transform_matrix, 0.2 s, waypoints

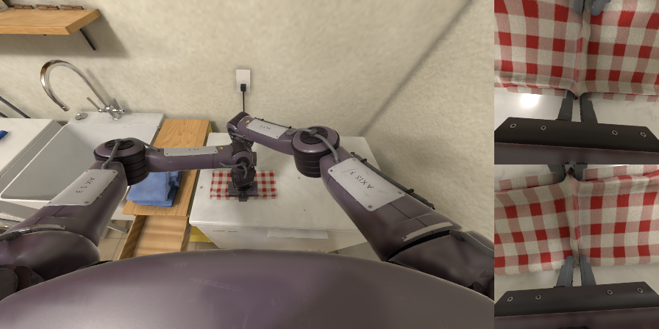R 536 15 864, -9 0 -100, 0 100 0, 11. L 404 17 864, 2 0 -100, 1 -100 0, 11. Base. Head 0 56. Camera 127 1 1542, 56 0 -83, 0 -100 0
right matrix: -0.996 -0.005 -0.088 0.536 -0.005 1.000 -0.002 0.015 0.088 -0.002 -0.996 0.864; gripper: 0.011
left matrix: 1.000 0.005 0.021 0.404 0.005 -1.000 0.003 0.017 0.021 -0.003 -1.000 0.864; gripper: 0.011
base: 0.000 0.000 0.000
head: 0.000 0.978

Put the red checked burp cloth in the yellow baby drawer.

right matrix: -0.996 -0.011 -0.090 0.535 -0.011 1.000 -0.003 0.015 0.090 -0.002 -0.996 0.862; gripper: 0.010
left matrix: 1.000 0.006 0.018 0.403 0.006 -1.000 0.003 0.017 0.018 -0.002 -1.000 0.861; gripper: 0.008
head: -0.006 0.977
